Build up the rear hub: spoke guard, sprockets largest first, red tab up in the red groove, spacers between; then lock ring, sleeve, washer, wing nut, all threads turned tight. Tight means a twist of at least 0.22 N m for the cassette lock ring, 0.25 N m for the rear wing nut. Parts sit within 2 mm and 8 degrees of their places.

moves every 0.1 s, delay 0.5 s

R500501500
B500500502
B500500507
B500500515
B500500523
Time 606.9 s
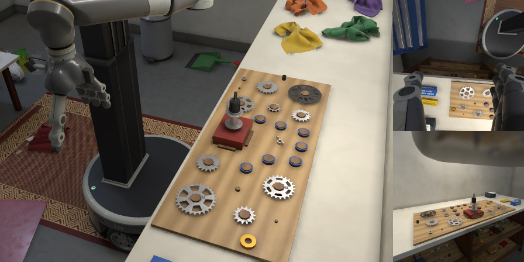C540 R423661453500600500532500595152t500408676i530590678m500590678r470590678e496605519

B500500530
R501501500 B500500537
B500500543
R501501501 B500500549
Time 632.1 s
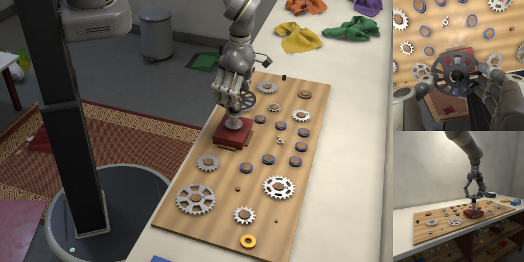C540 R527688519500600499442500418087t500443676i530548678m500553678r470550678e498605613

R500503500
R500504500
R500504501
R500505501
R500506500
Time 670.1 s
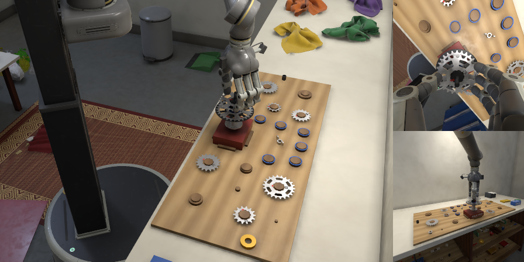C540 R527691519500600500552500415073t500451676i530541678m500548678r470542678e500588608

hold
hold
hold
Rt500514499i500496500m500494500r500496500
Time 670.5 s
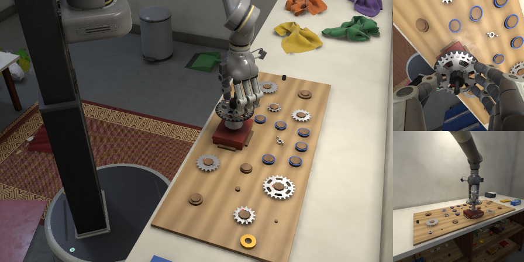C540 R527697519500600500552500415073t500452676i530541678m500548678r470542678e500592608

Rt500499504i500516504m500505503r500513503
Rt500478506i500553497m500524504r500544500
Rt500462502i500573485m500533502r500566490
Rt500459497m500536497r500561482
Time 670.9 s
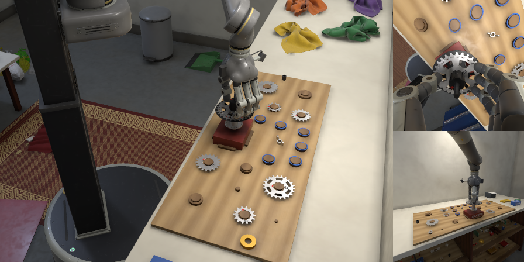C540 R527698519500600500552500415073t500451676i530541678m500548678r470542678e500593608

R499502500t500474496i500538480r500543478
Rt500487497i500518487m500512497
Rt500493498i500511492r500512490
Rt500494498
R500499501t500505498m500490500
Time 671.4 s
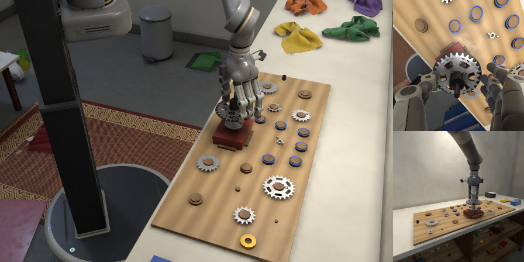C540 R528698520500600500552500415121t500429681i530597674m500574682r470592677e500593608

R500495501t500511499m500488500
R501492500m500489499
R502491499t500509499m500490499
R504492499t500508500m500489500
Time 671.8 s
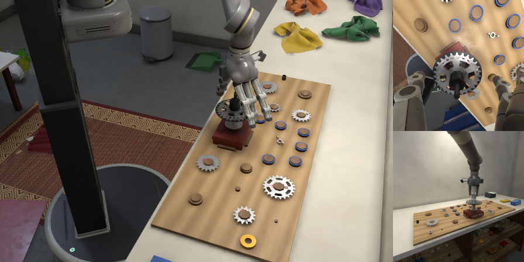C540 R528698519500600500552500415152t500410677i530624658m500591678r470623658e500593608

R507493498t500508500m500488500
R510496498t500507499m500487500
R512498497t500507499m500488500
R515499496t500507499m500488500
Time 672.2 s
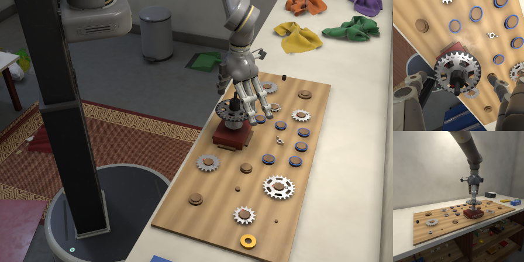C540 R528695519500600500552500415136t500419676i530625657m500578678r470624657e500590608

R516500495t500508500m500487500
R518502494t500508500m500488500e506506491
R521503494t500509500m500488494e507508489
R522504494t500510500m500488488e507506488
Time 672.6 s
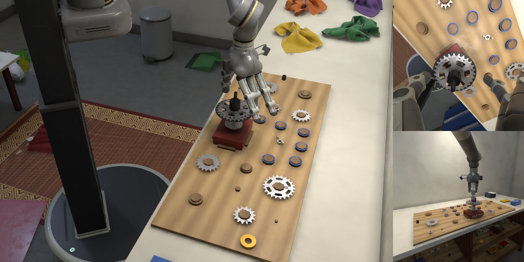C540 R531692519500600500552500415113t500428676i530625657m500564678r470624657e501589606

R521505494t500510500m500487483e506507490
R520506494t500510500m500489487e506509490
R521506495t500510499m500496493e506508489
R521506494t500512493m500497498e507507486
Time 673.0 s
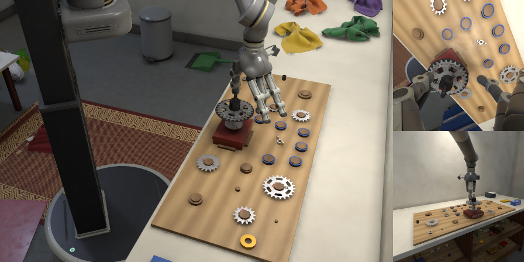C540 R539692516500600500552500415090t500435676i530625657m500549678r470624657e504591602

R521506494t500512488m500498500e506506487
R521506494500500499500t500512484e506508487
R521506494t500511489m500499500e506508486
R521507494t500503500i500498502m500496499r500499502e506508485
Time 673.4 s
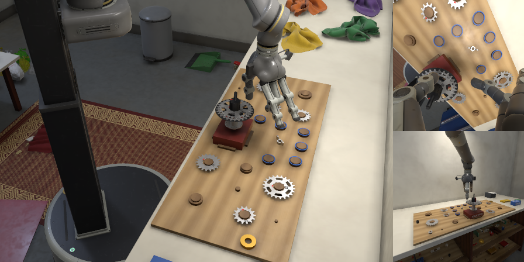C540 R548694513499600500552500415064t500446676i530625657m500533661r470624657e507595597

R520508494t500496503i500499500m500499500r500501500e506510485
R520508495t500499498m500501500e505511487
R520510495t500502495m500502500
R519513495t500505495i500503497m500501500
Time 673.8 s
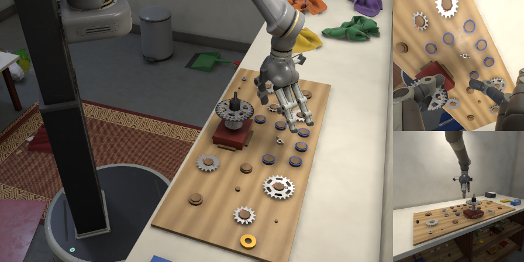C540 R558696510499600500552500415046t500461663i530625657m500531660r470624657e509599590

R518514495t500499500m500499500r500499501
R516515495t500501501i500503497m500495499r500497502
R515516496t500502500i500505496m500499500r500499500
R514518496t500505498i500504497m500497499r500499501
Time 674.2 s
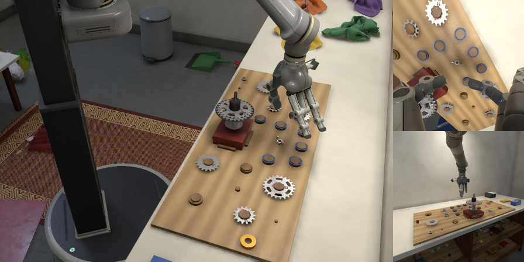C540 R567699507499600500552500415044t500463661i530620661m500530660r470626656e512604583

R512520497t500499499i500506495m500502500r500502498
R509521498t500501499
R507520499m500503501e500515492
R505519499t500501500e499515494
